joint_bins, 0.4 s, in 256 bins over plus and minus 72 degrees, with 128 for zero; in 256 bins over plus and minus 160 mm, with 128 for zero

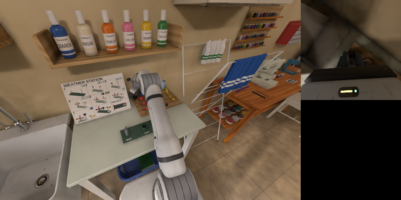R joints 6 55 64 23 48 -64, 807 -13 29, 27 26 -93, 70 -71 0, 25. Torso joints 500. Base. Camera 3 120 660, 71 -27 -65, -36 -93 0

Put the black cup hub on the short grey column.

128 128 128 128 128 128 0 128 128 128 128
